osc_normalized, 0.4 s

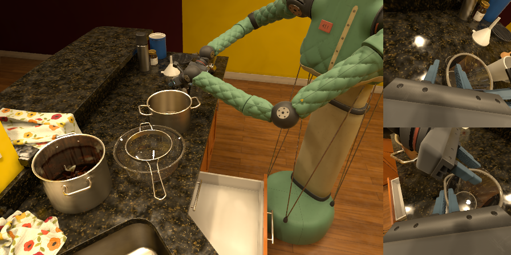R 555 -527 1022, 75 29 -59, 43 -90 10, 8. L 633 -575 1024, 8 -80 -59, -99 -13 5, 38. Camera 1317 665 1799, -43 -66 -61, -84 54 0

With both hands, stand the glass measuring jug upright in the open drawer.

[0.001, 0.001, 0.000, 0.000, 0.000, 0.000, 1.00, -0.003, 0.002, 0.003, 0.000, 0.000, 0.000, 1.00]
